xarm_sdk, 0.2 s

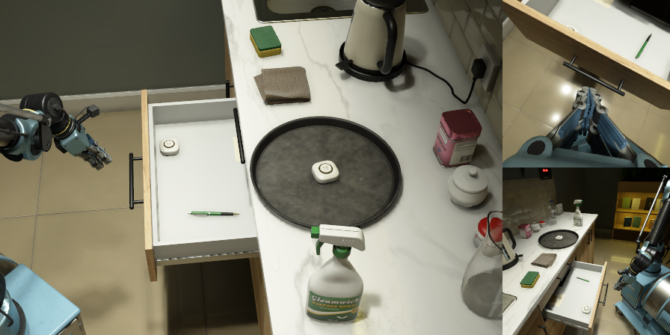R 149 501 748, 23 38 -90, 87 -50 0, 0. Camera 1281 -304 2198, -41 53 -74, 78 62 1
arm.set_servo_cartesian([149.1, 500.6, 748.3, 179.7, -26.5, 60.1])
arm.set_gripper_position(0)

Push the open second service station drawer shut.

arm.set_servo_cartesian([144.0, 498.2, 693.0, 179.9, -25.7, 60.1])
arm.set_gripper_position(4)
